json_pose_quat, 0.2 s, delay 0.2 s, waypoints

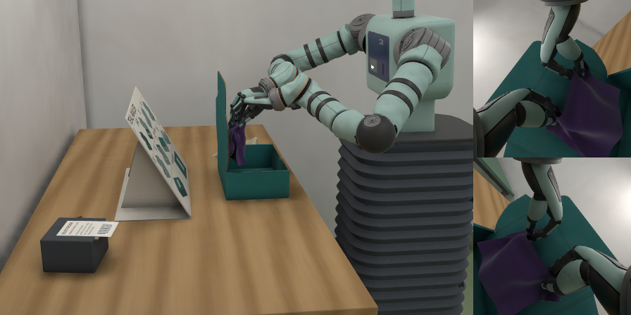R 517 22 189, 51 1 -86, 78 42 46, 0, tips 12 30 105, 18 42 105, 3 40 106. L 516 117 188, 51 1 -86, -79 41 -46, 0, tips 9 -43 103, 22 -43 103, 3 -54 105. Base. Camera 689 1713 600, -10 -95 -30, -99 10 0
{"right": {"position": [0.517, 0.022, 0.189], "rotation": [0.220, 0.517, 0.815, 0.143], "gripper": 0.000, "thumb": [0.012, 0.030, 0.105], "index": [0.018, 0.042, 0.105], "middle": [0.003, 0.040, 0.106]}, "left": {"position": [0.516, 0.117, 0.188], "rotation": [0.223, -0.522, 0.811, -0.140], "gripper": 0.000, "thumb": [0.009, -0.043, 0.103], "index": [0.022, -0.043, 0.103], "middle": [0.003, -0.054, 0.105]}, "base": [0.000, 0.000, 0.000]}

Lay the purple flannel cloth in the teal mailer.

{"right": {"position": [0.525, 0.026, 0.117], "rotation": [0.239, 0.512, 0.811, 0.155], "gripper": 0.001, "thumb": [0.016, 0.057, 0.093], "index": [0.016, 0.024, 0.096], "middle": [0.005, 0.030, 0.101]}, "left": {"position": [0.524, 0.121, 0.116], "rotation": [0.241, -0.519, 0.806, -0.152], "thumb": [0.017, -0.069, 0.089], "index": [0.016, -0.031, 0.097], "middle": [0.004, -0.041, 0.100]}, "base": [0.000, -0.001, 0.000]}
